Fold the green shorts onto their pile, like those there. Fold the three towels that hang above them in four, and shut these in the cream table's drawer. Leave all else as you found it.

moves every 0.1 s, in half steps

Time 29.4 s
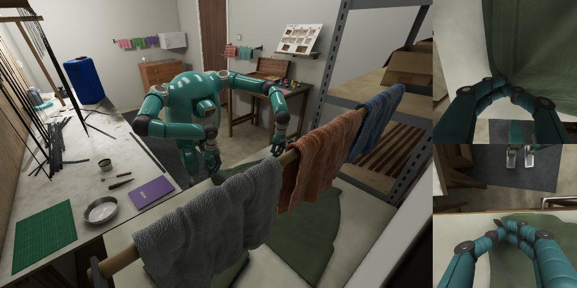C533 R493666448498600503579500561000t500494642i512508645m488508645e420593439 L584667477498600503419500441000t500505642i512493645m488492645e584593549

R475488534505496504500 L475494534505500504500
R475488534505496504500 L477494535505500504500
R477488535506496505500 L474494536506500505500
R477488535506496505500 L474492536506500505500
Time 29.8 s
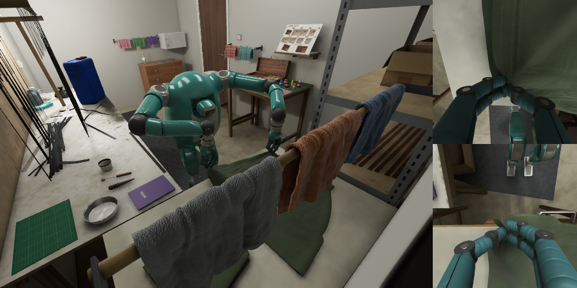C533 R487663455496600506578499563000t500494642i512508645m488508645e417592439 L578665485495600506419500442000t500505642i512493645m488492645e587592554

R475488534505496504500 L475492534506500505500
R475488534505496504500 L475494534505500504500
R475490534506496502500 L475494534505500504500
R475488534506498502500 L475492534505500504500e509486519
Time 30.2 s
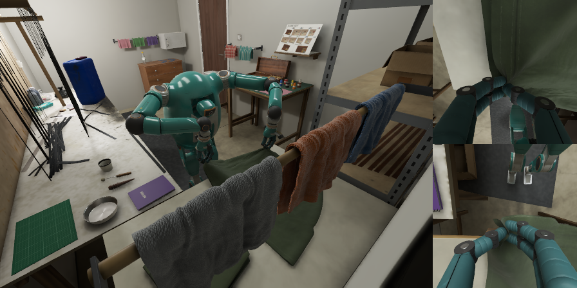C533 R482661463493599510576499565000t500494642i512508645m488508645e414591439 L573664492493599510419500442000t500505642i512493645m488492645e589591559

R474488536505498504500 L475492534505500504500
R477488535505496504500e493486500 L475492534505500504500
R477488535506496505500 L475494534506500505500
R476488532506496505500 L475494534506500505500
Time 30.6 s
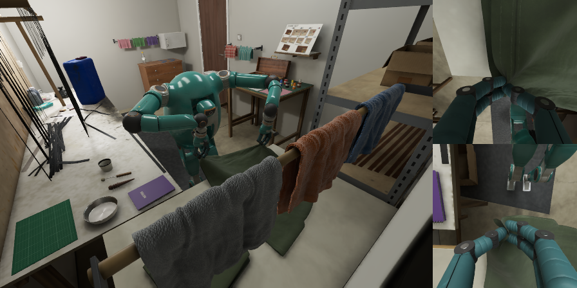C533 R476658470490599513574498567000t500494642i512508645m488508645e412588439 L567662500490599514419500442000t500505642i512493645m488492645e591589563

R476488532505496504500 L476494532505500504500
R480490527503496502500 L480494527505500504500
R484492523503498502500 L484494523
R489496515 L489496515
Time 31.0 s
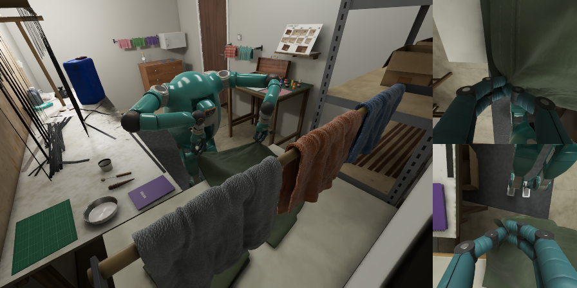C533 R472656477488598516573498569000t500494642i512508645m488508645e410588439 L563660506488598517419500442000t500505642i512493645m488492645e592588566

R494498508502498501500 L494498508502500501500
R498498503 L498500503
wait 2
R500500500
hold
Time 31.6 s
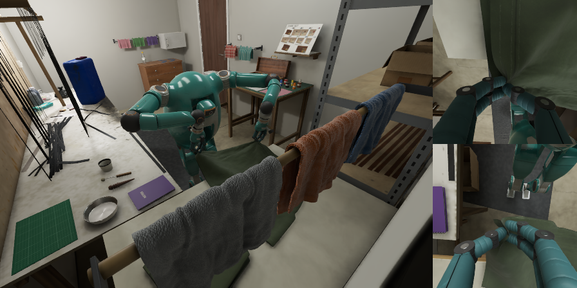C533 R471655478487598516572498569000t500494642i512508645m488508645e410587439 L562660507488598517419500442000t500505642i512493645m488492645e592588567

R502494497 L501498498
R505486494 L502494497
R511472485501498498500 L505486494
R514462478501496498500 L508482489
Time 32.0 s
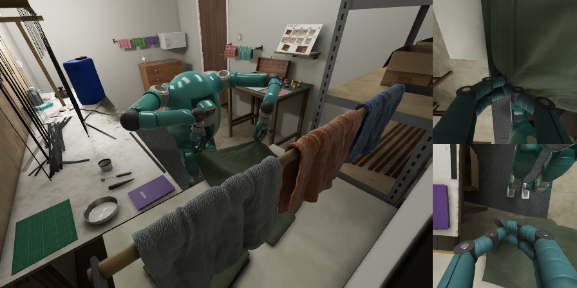C533 R473651475488598517571497570000t500494642i512508645m488508645e410586439 L563658506488598517419500442000t500505642i512493645m488492645e592587566

R521450468501496498500 L512478484
R525440462500494500500 L516474482
R531438458500494500500 L518472479
R533440455501494498500 L519472477
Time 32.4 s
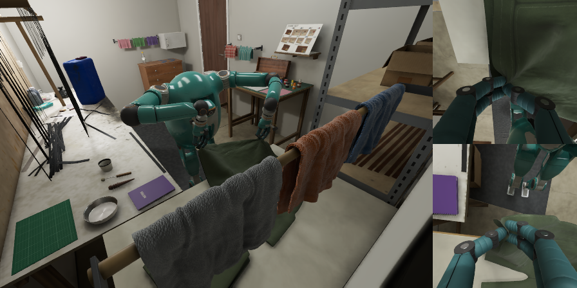C533 R478639467488598517568496573000t500494642i512508645m488508645e412580439 L566653502488598517419500442000t500505642i512493645m488492645e591585564

R532444452501494498500 L520474475
R534446450500494500500 L520474473
R535452449498492499500 L520478473498500499500
R536456447497492498500 L522480474
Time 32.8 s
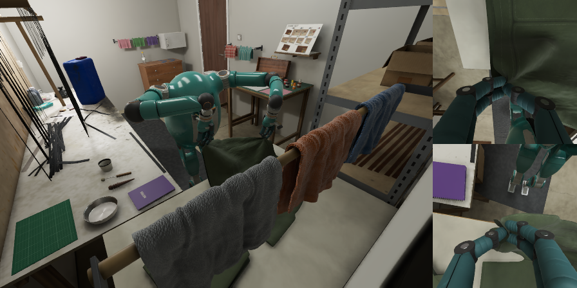C533 R486628456488598516564495577000t500495642i512508645m488507645e418576439 L571648496488598517419500442000t500505642i512493645m488492645e590583560

R537458445495492496500 L523480472
R540460445496492495500 L522480469498500499500
R541464441495492494500 L525482466497500498500
R542466439494492495500 L526482467
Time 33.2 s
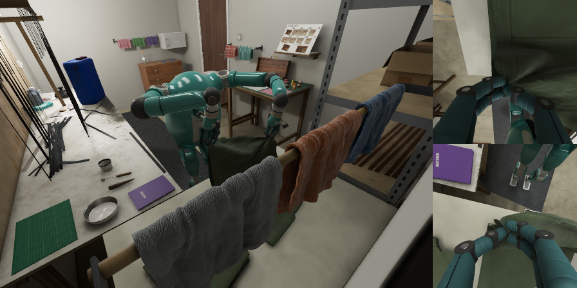C533 R495619443491599513559495580000t500495642i512508645m488507645e425573440 L576644489489598516419500442000t500505642i512493645m488492645e588582555

R542468439494492495500 L527484466
R541472441494492495500 L527486466498498499500
R536480447494492495500 L522490469
R529486457495494496500 L518490476497500498500
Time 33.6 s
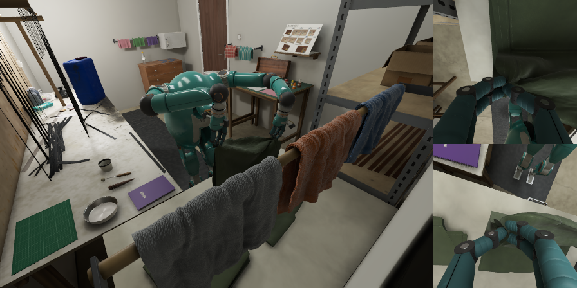C533 R504614431494599509554496584000t500495642i512508645m488507645e434571442 L581641482489598515419500441000t500505642i512493645m488492645e584581549

R518490471497496498500 L512494484
R512494484497498498500 L509496491
R506496492 L504500495
hold
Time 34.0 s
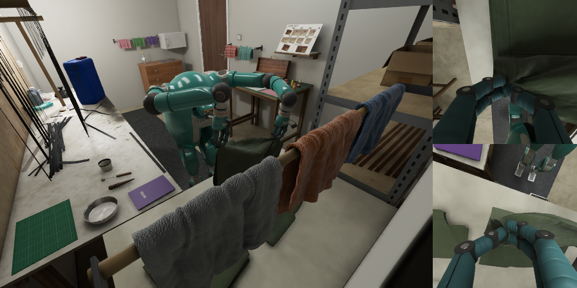C533 R506613428495600507553497585000t500495642i512508645m488507645e438570443 L583640480490598514419500441000t500505642i512493645m488492645e583581547

hold
hold
hold
hold
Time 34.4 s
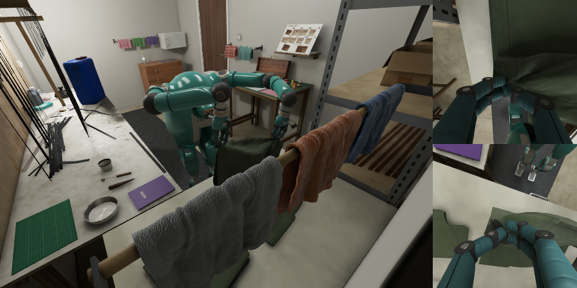C533 R506613428495600507553497585000t500495642i512508645m488507645e438570443 L583640480490598514419500441000t500505642i512493645m488492645e583581547

hold
hold
R499500502 L498500503 B501500500
R496500505 L496500505 B502500500
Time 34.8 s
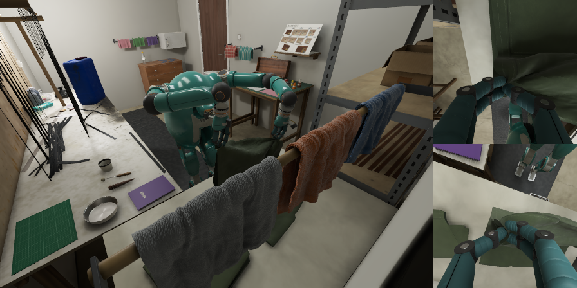C533 R506613428495600507553497585000t500495642i512508645m488507645e438570443 L582640481490599514419500441000t500505642i512493645m488492645e583581547

R495500506 L496500505 B504500500
R495500506 L495500506 B505500500
R494500508 L493500510 B506500500
R492500511 L493500512 B507500500
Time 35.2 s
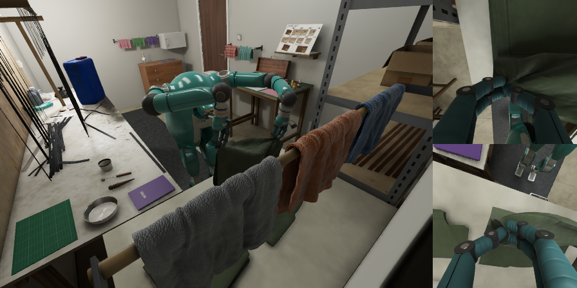C533 R506613428495600507553497585000t500495642i512508645m488507645e437570441 L583640481490599514419500441000t500505642i512493645m488492645e585581547

R491498513 L492500514 B508500500
R491500513 L489500515 B509500499
R489500515 L488500516 B510500499
R487500518 L487500518 B511500500
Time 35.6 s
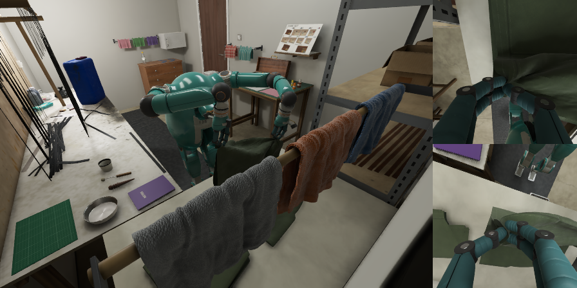C533 R506613428495600507553497585000t500495642i512508645m488507645e436570437 L582640480490599514419500442000t500505642i512493645m488492645e590581547

R488500521 L488500521 B512499500
R486500522 L488500521 B513499500
R485498521 L485500521 B513500500
R485500521 L484500523 B514500499
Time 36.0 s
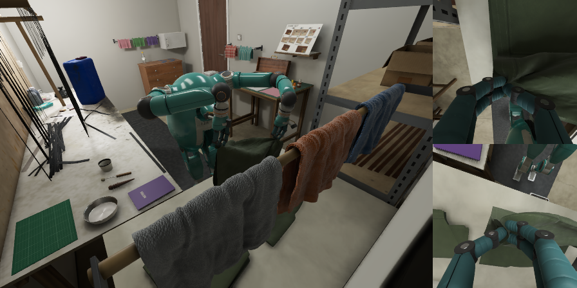C533 R506613428495600507553497585000t500495642i512508645m488507645e436570432 L582640480490599514419500442000t500505642i512493645m488492645e595580547

R485500524 L484500525 B515500499
R482498524 L484500525e508490520 B515500500
R482500524 L481500526502500501500 B516500500
R483500527 L480500528 B516499499
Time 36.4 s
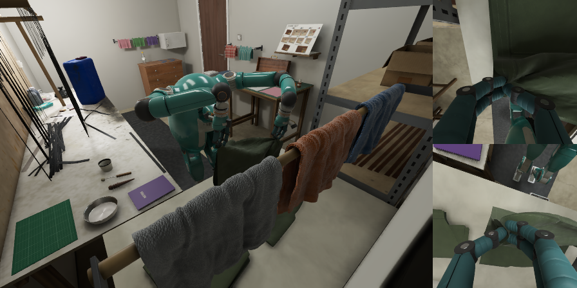C533 R506613428495600507553497584000t500495642i512508645m488507645e435569426 L582640481490598514419500442000t500505642i512493645m488492645e600579546

R483500527 L481500526 B517499499
R480500528 L481500526 B517500500
R480498528 L480500528 B517500500
R483500530 L482502529 B517500500
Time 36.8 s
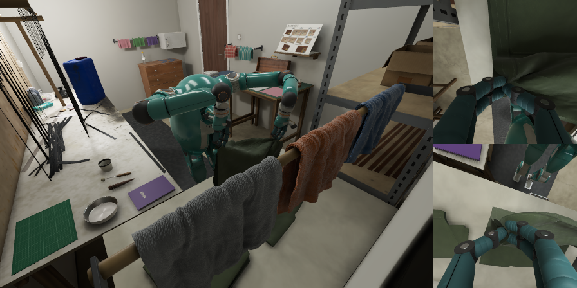C533 R506613428495600507554497584000t500495642i512508645m488507645e435569420 L582640480490598514419500442000t500505642i512493645m488492645e606578545

R482498529 L482500529 B517500499
R481500526 L482498529 B517500499
R481500526 L482500529 B517499500
R482498529 L480500528 B517499500
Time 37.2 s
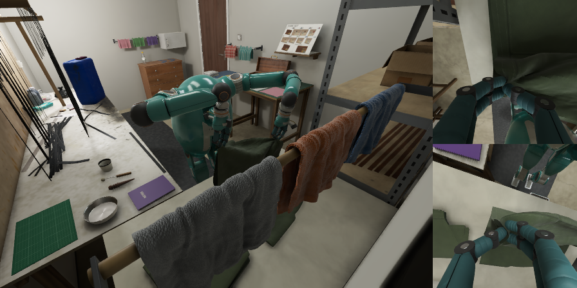C533 R506613428494600507554497584000t500495642i512508645m488507645e436569414 L583640480490598514419500442000t500505642i512493645m488492645e611578543

R483498527 L480500528 B516500500
R482500524501498498500 L481500526 B516500499
R483500527 L483500527 B516500499
R483498524500500500500 L483498524 B515500500
